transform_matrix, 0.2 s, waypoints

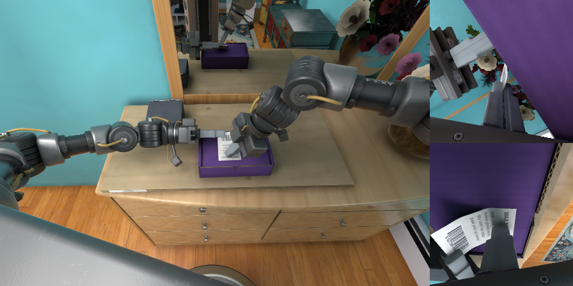R 474 79 822, -9 45 -89, -85 -50 -17, 0. L 521 119 841, 30 -95 -2, 69 23 -69, 0. Base. Head 16 52. Camera 121 21 1322, 59 17 -79, 28 -96 0
right matrix: 0.518 -0.851 -0.087 0.474 -0.741 -0.498 0.450 0.079 -0.426 -0.169 -0.889 0.822; gripper: 0.000
left matrix: -0.665 0.685 0.297 0.521 -0.193 0.227 -0.955 0.119 -0.721 -0.692 -0.018 0.841; gripper: 0.000
base: 0.000 0.000 0.000
head: 0.286 0.908

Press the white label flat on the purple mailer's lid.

right matrix: 0.518 -0.851 -0.089 0.473 -0.741 -0.499 0.449 0.079 -0.426 -0.167 -0.889 0.819; gripper: 0.004
left matrix: -0.665 0.685 0.298 0.523 -0.196 0.225 -0.954 0.119 -0.721 -0.693 -0.015 0.841
